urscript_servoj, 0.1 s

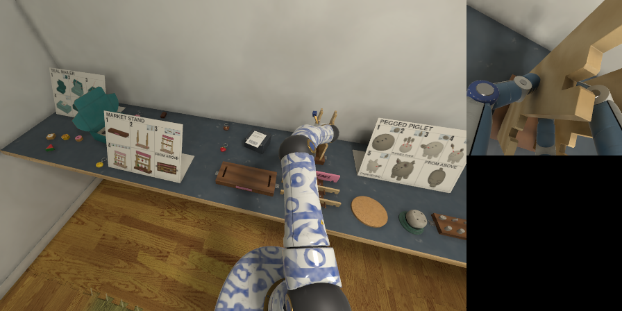R joints -4 75 -49 64 115 31 12, 812 -243 926, 77 -17 -62, -22 -98 -1, 3, tips 0 -13 146, 5 6 145, -5 6 144. Torso joints 585. Base. Head 2 48. Camera 19 153 1607, 67 2 -74, 4 -100 0
servoj([-0.0658, 1.3052, -0.8625, 1.1257, 2.0119, 0.5363, 0.2087])
rq_move(250)
set_thumb([0.000, -0.013, 0.146])
set_index([0.005, 0.006, 0.145])
set_middle([-0.005, 0.006, 0.144])
set_torso([0.585])
set_base([0.000, 0.000, 0.0000])
set_head([0.0350, 0.8393])

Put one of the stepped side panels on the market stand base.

servoj([-0.1057, 1.2404, -0.8941, 1.1788, 1.9542, 0.5548, 0.2596])
rq_move(189)
set_thumb([0.000, 0.018, 0.124])
set_index([-0.027, -0.016, 0.111])
set_middle([0.026, -0.015, 0.112])
set_base([0.000, 0.000, 0.0004])
